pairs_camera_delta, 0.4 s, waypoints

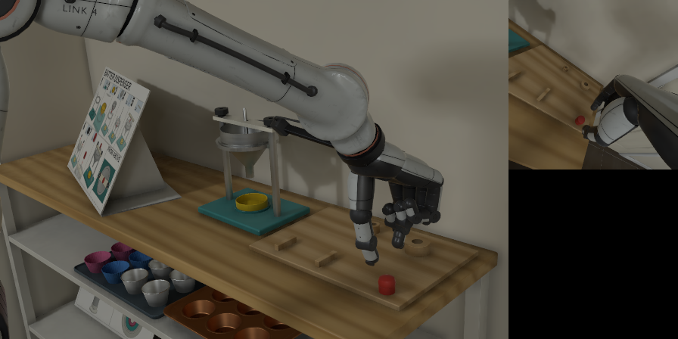R 201 115 970, 7 94 34, 74 -28 62, 25, tips 21 34 176, 21 100 178, 9 61 105, -14 58 94, -30 55 84. Camera 539, -8 -94 -33

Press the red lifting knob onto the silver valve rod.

position x=+10 y=+19 z=-9 rotation rx=-0.2 ry=+0.2 rz=-0.3 thumb thumb_x=-1 thumb_y=+0 thumb_z=+0 index index_x=+1 index_y=-1 index_z=+0 middle middle_x=+0 middle_y=+0 middle_z=+0 ring ring_x=+0 ring_y=+0 ring_z=+0 little little_x=+0 little_y=+0 little_z=+0
